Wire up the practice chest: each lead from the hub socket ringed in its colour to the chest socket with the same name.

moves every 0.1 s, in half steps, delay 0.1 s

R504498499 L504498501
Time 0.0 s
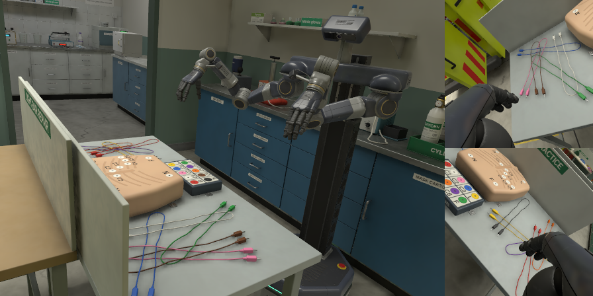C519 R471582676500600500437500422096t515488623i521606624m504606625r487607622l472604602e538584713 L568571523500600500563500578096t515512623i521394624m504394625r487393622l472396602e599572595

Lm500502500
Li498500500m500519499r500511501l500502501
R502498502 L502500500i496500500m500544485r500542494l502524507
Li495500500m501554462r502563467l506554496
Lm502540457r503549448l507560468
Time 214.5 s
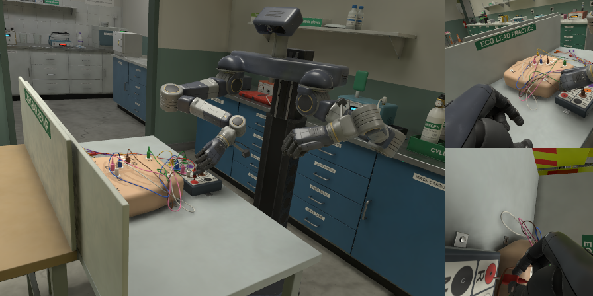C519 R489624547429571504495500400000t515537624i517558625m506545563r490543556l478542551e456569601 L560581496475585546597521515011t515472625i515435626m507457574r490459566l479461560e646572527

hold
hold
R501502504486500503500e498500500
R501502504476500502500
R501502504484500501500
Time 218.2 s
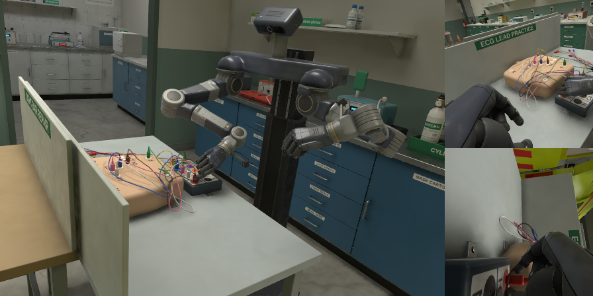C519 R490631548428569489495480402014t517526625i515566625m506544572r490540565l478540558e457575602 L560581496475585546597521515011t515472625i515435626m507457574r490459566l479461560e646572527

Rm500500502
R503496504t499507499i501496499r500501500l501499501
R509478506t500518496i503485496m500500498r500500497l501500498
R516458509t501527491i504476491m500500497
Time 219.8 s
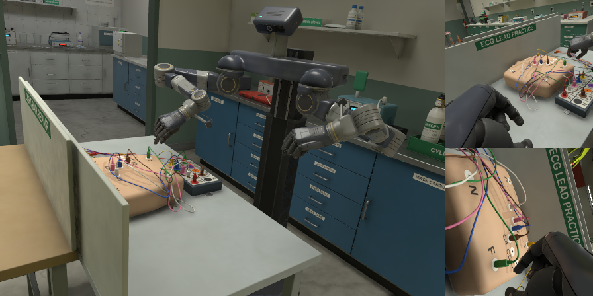C519 R443609581453587513447483417011t515528624i515565625m506543575r490540566l479539560e441555664 L559581496475585546597521515011t515472625i515435626m507457574r490459566l479461560e646572527

R401496557483546477500e527510589
R405498557481548477500e527518570
R408502554478550478500e526524554
R410504554476552478500e525530544
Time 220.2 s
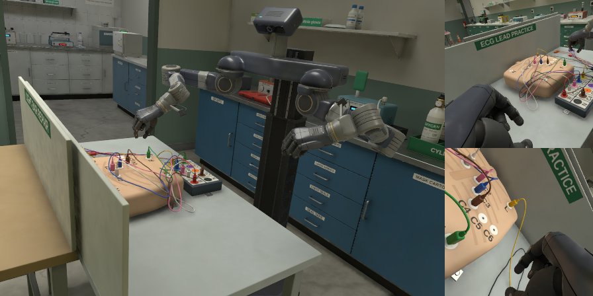C519 R423609594475596513418486445011t515528624i515565625m506543575r490540566l479539560e447559681 L559581496475585546597521515011t515472625i515435626m507457574r490459566l479461560e646572527

R415504555472556481500e521530537
R421506554466558484500e522536530
R426508551463560489500e520542521
R432510549462562493500e519544513
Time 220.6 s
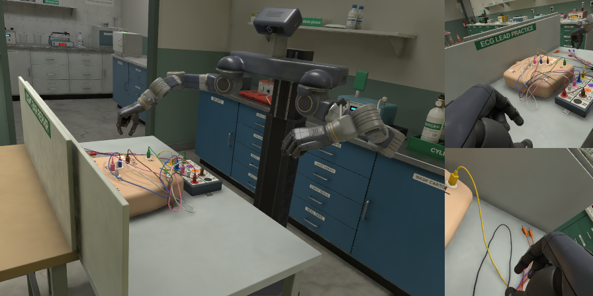C519 R407611603489599498402489482011t515528624i515565625m506543575r490540566l479539560e451564687 L559581496475585546597521515011t515472625i515435626m507457574r490459566l479461560e646573527

R439516546461564497500e518550509
R447516541462564501500
R454520537462564505500
R461524532461564511500
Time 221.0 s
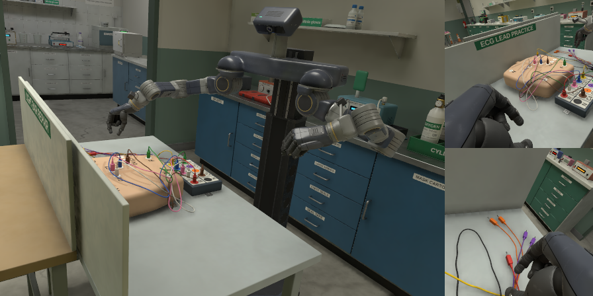C519 R394614612485596475406493533011t515528624i515565625m506543575r490540566l479539560e455575689 L559581496475585546597521515011t515472625i515435626m507457574r490459566l479461560e646572527

R468528526465566517500e515560481
R472532524467566520500e511556471
R471538518470564526500e509558460
R470546514473562528500e507558450
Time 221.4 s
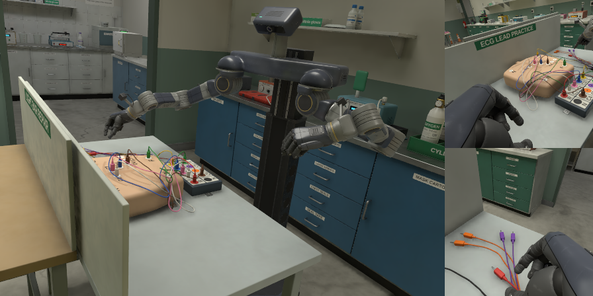C519 R386621617457583465434497575011t515528624i515565625m506543575r490540566l479539560e459588686 L559581496475585546597521515011t515472625i515435626m507457574r490459566l479461560e646572527

R471552508480548522500e503546451
R472556505489532516500e500532457
R478550502494518509500e500520469
R484540501e499510482
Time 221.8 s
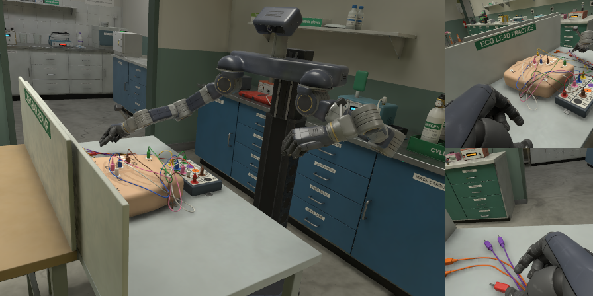C519 R378632619435571472461500592011t515528624i515565625m506543575r490540566l479539560e460598676 L559581496475585546597521515011t515472625i515435626m507457574r490459566l479461560e646572527

R492522501
hold
hold
R502498500
R500500500
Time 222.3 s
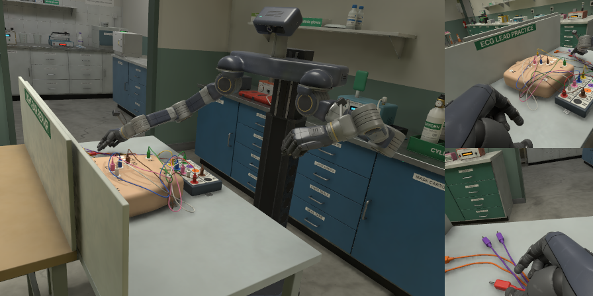C519 R377636619435571473462500592011t515528624i515565625m506543575r490540566l479539560e460600674 L559581496475585546597521515011t515472625i515435626m507457574r490459566l479461560e646572527

R493508497502500498500
R486516492503498495500
R484520491503498493500
R484520493503500493500
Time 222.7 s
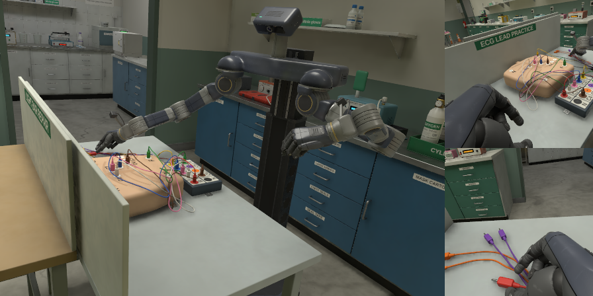C519 R375639617437573473461500592011t515528624i515565625m506543575r490540566l479539560e459600672 L559581496475585546597521515011t515472625i515435626m507457574r490459566l479461560e646572527

R485516497
R489514498
R496508499
hold
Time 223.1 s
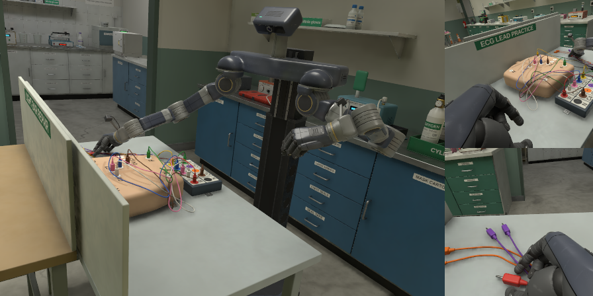C519 R372642616438574474461500592011t516529624i515565625m506543575r490540566l479539560e457599668 L559581496475585546597521515011t515472625i515435626m507457574r490459566l479461560e646572527

hold
Rt499504500i500497500
Rt499505500i500496500
Rt499505500i500496500
Rt499505500i500496500
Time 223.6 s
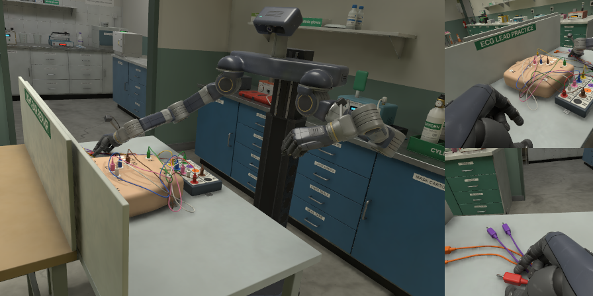C519 R372642616438574474461500592007t516531625i515563625m506543575r490540566l479539560e457600668 L559581496475585546597521515011t515472625i515435626m507457574r490459566l479461560e646572527

Rt499505500i500496500
Rt499505500i501495500
Rt499505498i501495498m500500499
Rt500515494i502486494m500500497r500501498l500501498
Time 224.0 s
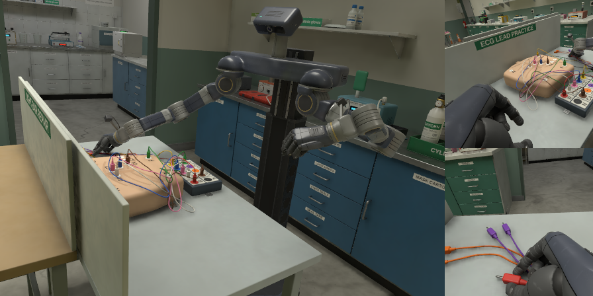C519 R372642616438574474461500592002t516535625i516560626m506543575r490540566l479539560e457600668 L559581496475585546597521515011t515472625i515435626m507457574r490459566l479461560e646572527

Rt501522491i503479491r500500497l501500497
Rt500514495i502487496m500500497r500500497l501501497
Rt500510497i502491497m500500497r500500497l501501497
Ri502490497m500500497r500500497
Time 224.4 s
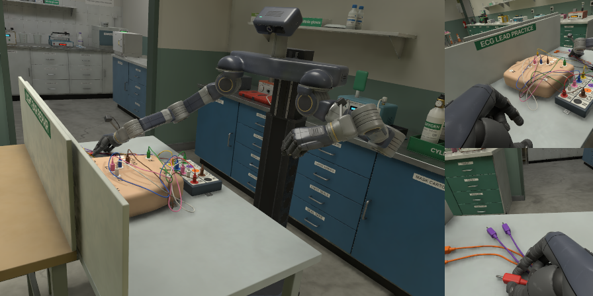C519 R372642616438574474461500592000t516536624i516559625m507544571r490540563l479540556e457600668 L559581496475585546597521515011t515472625i515435626m507457574r490459566l479461560e646572527

Rm500500497r500500497l500500498
Rm500500497r500500497l500500498
hold
Rm500500497r500501497l500501498
hold
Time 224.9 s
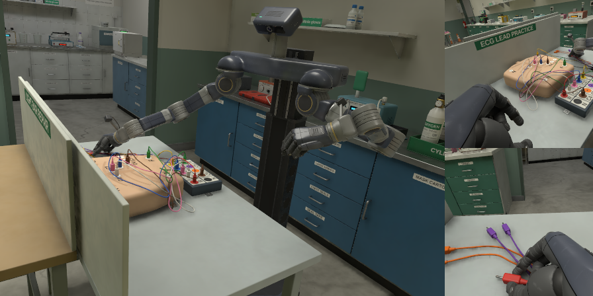C519 R372642616438574474461500592001t516536624i516559625m507544566r490540558l479541553e457600668 L559581496475585546597521515011t515472625i515435626m507457574r490459566l479461560e646572527

Rm500500497l500501498
Rm500501498r499501499
R500500500
hold
Rm500500499r500502499
hold
R504488501
R512470500
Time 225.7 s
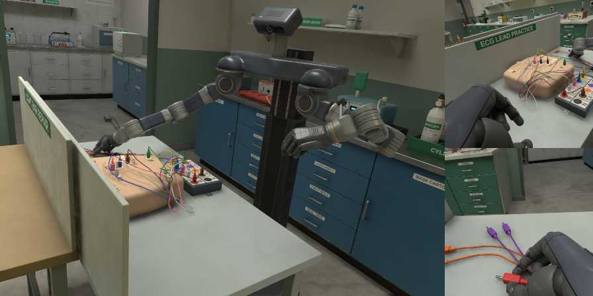C519 R372642616438574474461500592001t516536624i516559625m507545563r490543556l478542551e457600668 L559581496475585546597521515011t515472625i515435626m507457574r490459566l479461560e646572527

R522444498e492484512
R532424496e488478514
R538410495503492495500t501512496i501488496e490472520
R541402490506478487500t501514495i502486495e487464527
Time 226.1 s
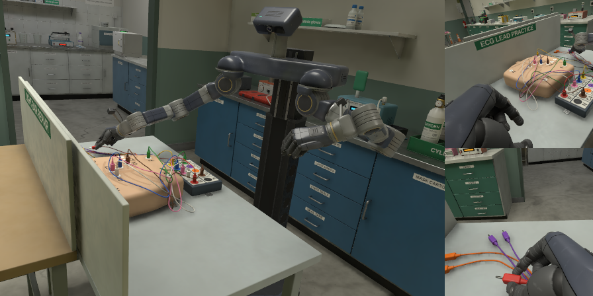C519 R376632615438574474461500592001t516536624i516559625m507545563r490543556l478542551e456597671 L559581496475585546597521515011t515472625i515435626m507457574r490459566l479461560e646572527

R539400482511464482500t502517493i503483493e480450526
R534404473516454477500t502519493i503481492e475440519
R524410463520448476500t502521492i504479491e468432504
R517414452522446478500t502519492i504481492e466430490
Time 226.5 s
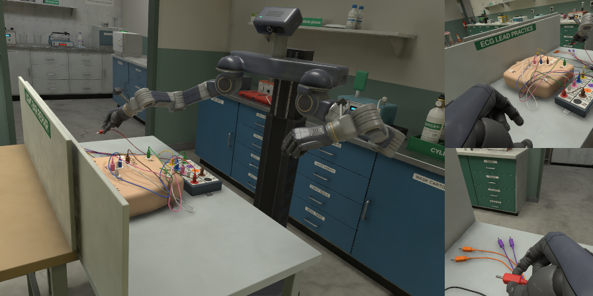C519 R385611611456583467440499580000t516536624i516558625m507545563r490543556l478542551e452587676 L559581496475585546597521515011t515472625i515435626m507457574r490459566l479461560e646572527

R518420442523448479500t502521491i504479491e465430474
R518428432525448481500t502514495i500486494e464428458
R520440423528448485500t502509498i497489496e467434445
R525450414526448489500t504509498e471438432
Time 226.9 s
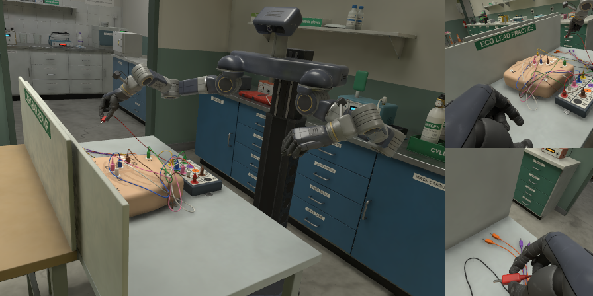C519 R390593596486595473411500546000t515537624i519559625m507545563r490543556l478542551e443567667 L559581496475585546597521515011t515472625i515435626m507457574r490459566l479461560e646572527

R527460407527450491500t504510497i499490496e477446423
R531468403527452493500e484452414
R532476398526454497500e490458406
R533484396524456499500e498464405 Le498502498
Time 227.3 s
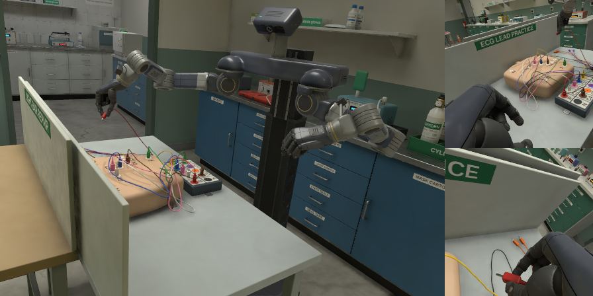C519 R397585575500600491400500510001t518536624i516559625m507545563r490543556l478542551e439556649 L559581496475585546597521515011t515472625i515435626m507457574r490459566l479461560e646572527

R535488394523460502500e507470397
R537492393523460504500e515472395
R539496391522460506500e524478398
R539498391522462508500t500512496i502489496e534482398
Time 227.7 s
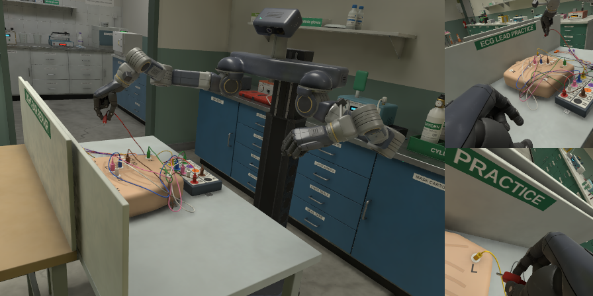C519 R403583555499600507402501482001t518536624i516559625m507545563r490543556l478542551e441551632 L559581496475585546597521515011t515472625i515435626m507457574r490459566l479461560e646573527

R539504395522462508500t499514495i502486495e542488398
R539502395520458510500t500517494i503484494
R538504397521456512500t500519493i503482493
R538506401521454516500t501521491i504479491
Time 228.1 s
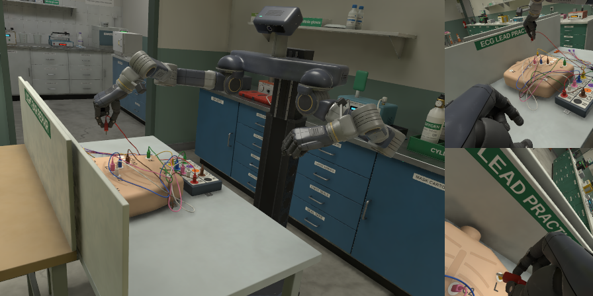C519 R412583528487596524414501450001t517536624i516559625m507545563r490543556l478542551e453547604 L559581496475585546597521515011t515472625i515435626m507457574r490459566l479461560e646572527

R537510405520450521500t501524490i504477490
R536514410521448523500
R534520420519444527500t502523490
R534530431518440529500
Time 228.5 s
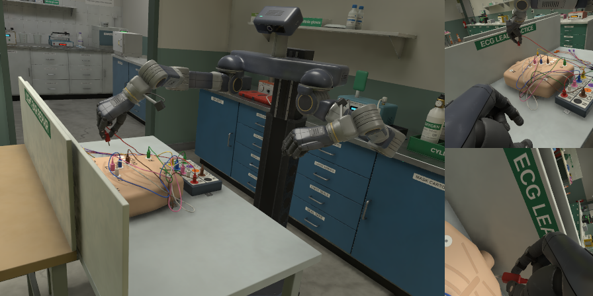C519 R418585509466589531434501425000t516537624i519559625m507545563r490543556l478542551e464548592 L560581496475585546597521515011t515472625i515435626m507457574r490459566l479461560e646572527

R526548444514440532500e503530495
R522568455510444531500
R515584471506458521500
R511588482502478510500t504522491i501476489
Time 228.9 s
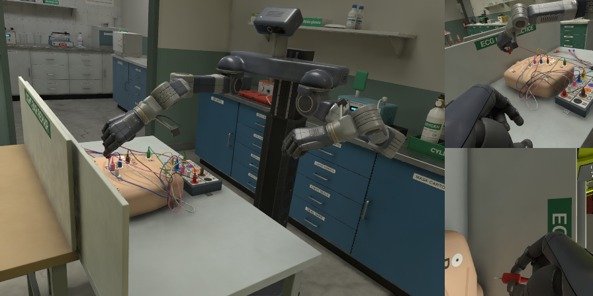C519 R424594495436574519473501404000t516537624i519559625m507545563r490543556l478542551e466554589 L560581496475585546597521515011t515472625i515435626m507457574r490459566l479461560e646573527

R506578491499494504500t504519493i500479491
R504560497t504512496i500486495
R501536504t503509497i502490497
R499514506t501510497
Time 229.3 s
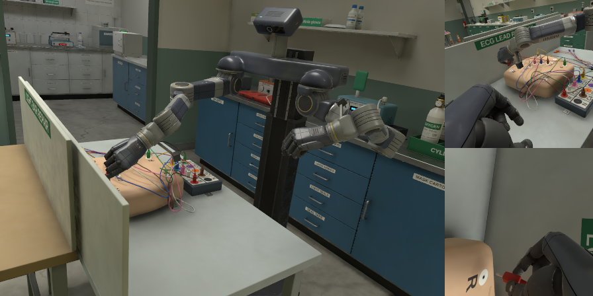C519 R425611491430570513482501402000t518536624i516559625m507545562r490543556l478542551e468563588 L559581496475585546597521515011t515472625i515435626m507457574r490459566l479461560e646573527

Rt499509497
hold
hold
hold
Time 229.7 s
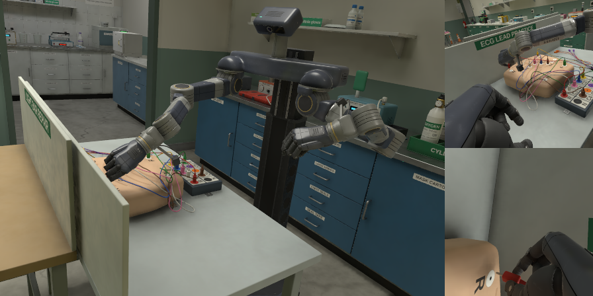C519 R425613492430571513482500402001t519536624i516559625m507545562r490543556l478542551e468564588 L559581496475585546597521515011t515472625i515435626m507457574r490459566l479461560e646573527

hold
hold
R501496506
hold
R499498504
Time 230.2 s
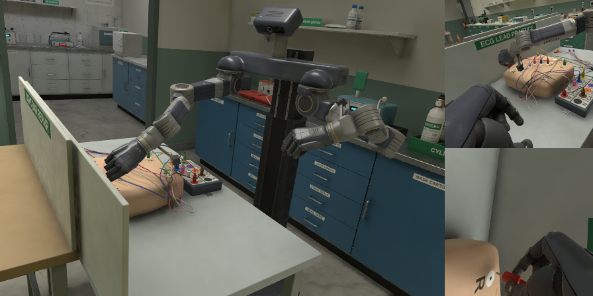C519 R425613492430571513482500402001t519536624i516559625m507545562r490543556l478542551e467564589 L559581496475585546597521515011t515472625i515435626m507457574r490459566l479461560e646573527

Rt498510497
hold
hold
R499498506506500501500
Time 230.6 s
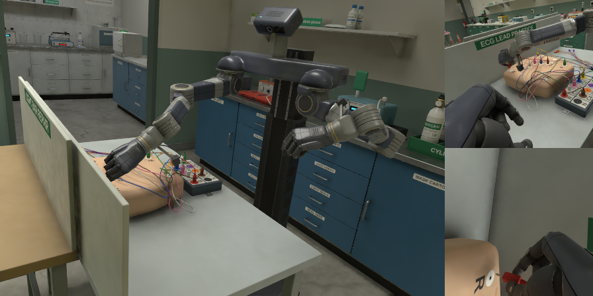C519 R425613492430571513482500402001t517536624i516559625m507545562r490543556l478542551e468564588 L559581496475585546597521515011t515472625i515435626m507457574r490459566l479461560e646573527

R497498507513500504500
R497498507513500506500
R497498507511500504500
R499498506
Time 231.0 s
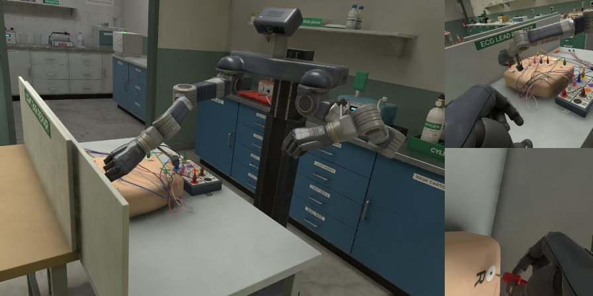C519 R424613493428567520482509402001t517536624i516559625m507545562r490543556l478542551e472564585 L560581496475585546597521515011t515472625i515435626m507457574r490459566l479461560e646573527

R501498506502500500500
hold
hold
R501502504491500504500
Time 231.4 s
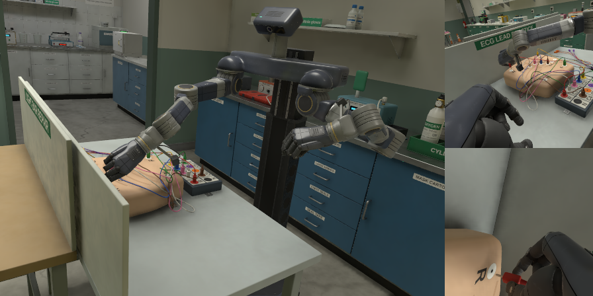C519 R424613493429567520482510402001t517536624i516559625m507545562r490543556l478542551e472564585 L559581496475585546597521515011t515472625i515435626m507457574r490459566l479461560e646573527

R501506504483500505500
R499508506e485502515
R499508504e501498504
R500508502498500500500
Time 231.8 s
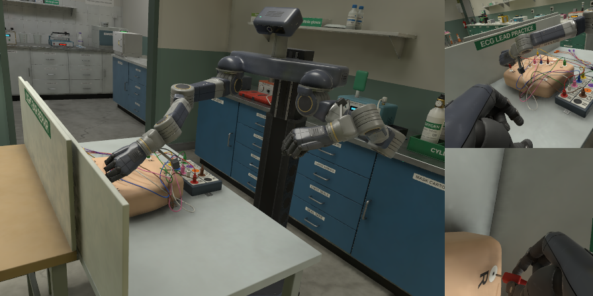C519 R424615493427567515482502402001t517536624i516559625m507545562r490543556l478542551e468564588 L559581496475585546597521515011t515472625i515435626m507457574r490459566l479461560e646573527

R503510504
hold
hold
R499500504
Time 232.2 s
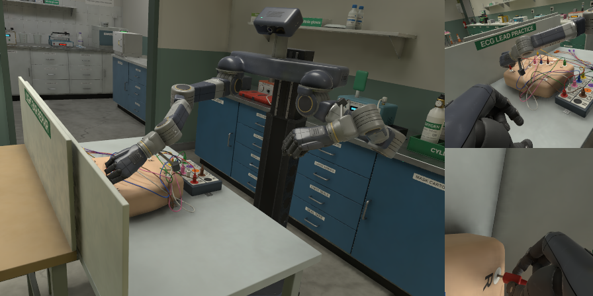C519 R424616493427566515482502402001t516536624i516559625m507545562r490543556l478542551e468565588 L560581496475585546597521515011t515472625i515435626m507457574r490459566l479461560e646573527

hold
hold
R501506504496500501500t501510497i501488496
R499512506492500501500
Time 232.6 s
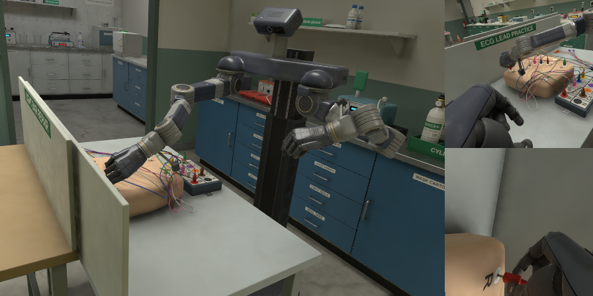C519 R424616493427566515481501402001t516536624i516559625m507545562r490543556l478542551e468565588 L560581496475585546597521515011t515472625i515435626m507457574r490459566l479461560e646573527

R500516508490500500500t502512496i502486495
R500516508488500500500t503515495i503484494
R500518508488500502500t503518493i503481492
R500522508490500502500t504520492i504479491
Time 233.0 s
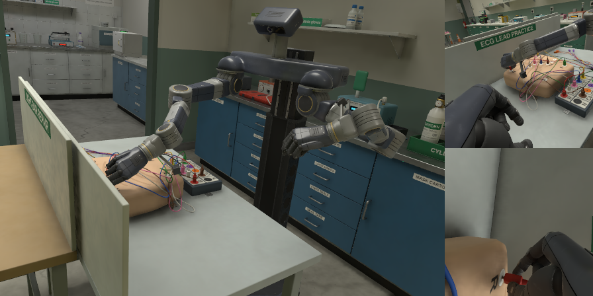C519 R425618493425566508482492402000t515537624i516559625m507545562r490543556l478542551e465567591 L560581496475585546597521515011t515472625i515435626m507457574r490459566l479461560e646573527

R500526508492500500500t505523490i504476489
R498524509492500500500t506524489i505473487
R500524508492500500500
R500528508494500499500
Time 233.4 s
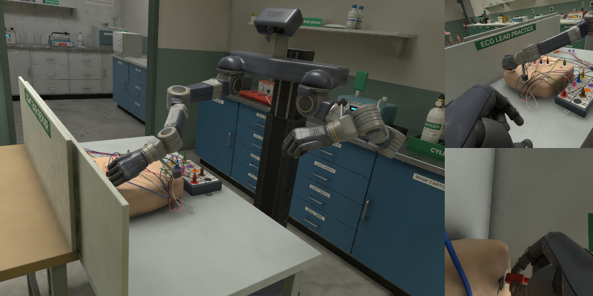C519 R425620493424565503483484403000t512539623i517560625m507545562r490543556l478542551e463569593 L560581496474585546597521515011t515472625i515435626m507457574r490459566l479461560e645573527

Rt510522491i504473487
R497524507500500498500t506523490
hold
R497522507
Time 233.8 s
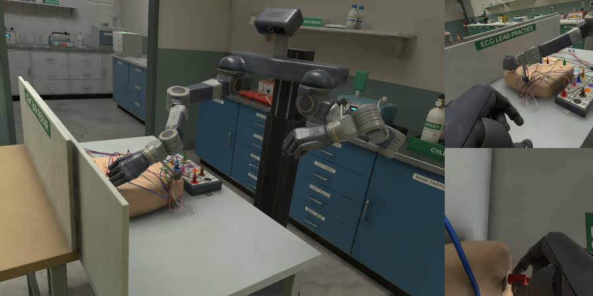C519 R425621493424565501483482403000t510539622i516560625m507545562r490543556l478542551e463569594 L560581496474585546597521515011t515472625i515435626m507457574r490459566l479461560e645573526

R497518507t507517494i504479492
R497510505t503506498i501493498
R498500502t501499500i499500500
R498496502t501498500i499502500
Rt501497500i500503500
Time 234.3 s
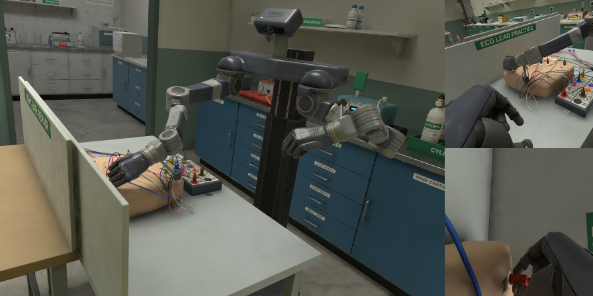C519 R425621493424566502483483403000t508538622i516561626m507545562r490543556l478542551e463569594 L559581496475585546597521515011t515472625i515435626m507457574r490459566l479461560e645573526

R499494504t501497500i500504500
Rt500497500
Rt501496501i499501500m500500502r500499502l500499501
Rt504496502m500499507r500497503l501497503
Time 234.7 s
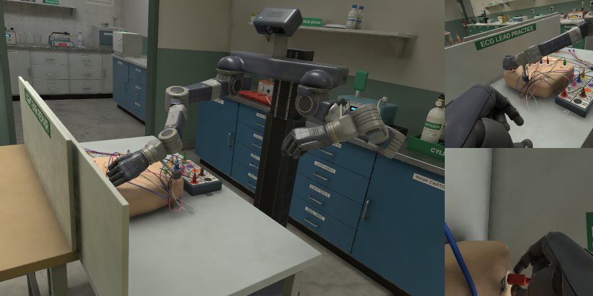C519 R425620493425566502483483403006t509534622i515565626m507545563r490543556l478542551e462569594 L560581496475585546597521515011t515472625i515435626m507457574r490459566l479461560e646573527

Rt504496502m500499508r500499505l500498505
Rt503497501r500499503l500499503
R503496504t502498500m499501504r500500502l500500502
R511480504m499500502r500500502l500501503
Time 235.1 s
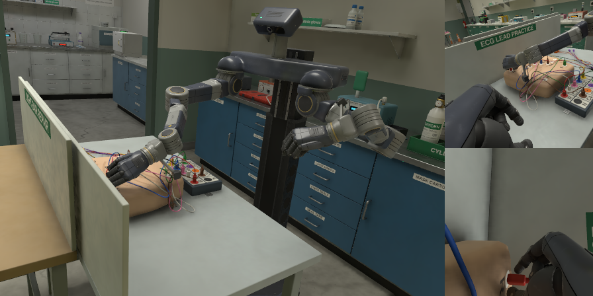C519 R425620493425566502483483403010t513529624i515565626m507544571r490541561l478539555e462569594 L559581496475585546597521515011t515472625i515435626m507457574r490459566l479461560e646573527

R522460506500500498500t501499500m500500502r500500502
R531440513500498490500m500500502r500500502e481462516
R535424522498492480500m500500502r500500502l501500501e466454527
R529416535497488464500r500500502e451456554
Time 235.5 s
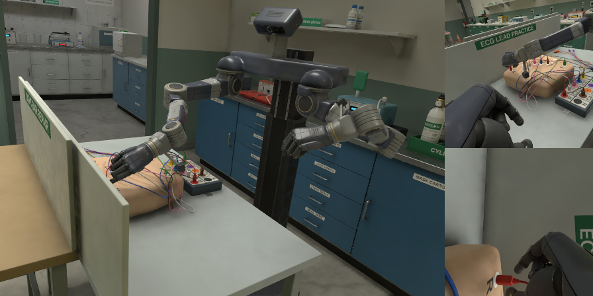C519 R430611495428569501483484403011t514528624i515565626m506544573r490541563l478540558e457562598 L560581496475585547597521515011t515472625i515435626m507457574r490459566l479461560e646572527

R524416550499482451500r500500502e444458570
R518422564502480445500l500499501e446470581
R516434576501480441500r500499501
R517448588501480443500
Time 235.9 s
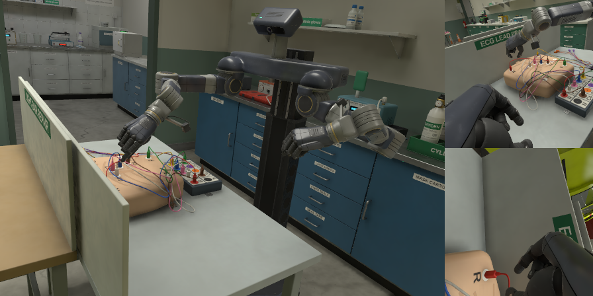C519 R437595506458590493491488401011t515528624i515565626m506543574r490541565l479539559e446555615 L559581496475585546597521515011t515472625i515435626m507457574r490459566l479461560e646573527

R520462598502482447500
R524474605505484448500e475524586
R525484609505486452500
R525492613506486456500
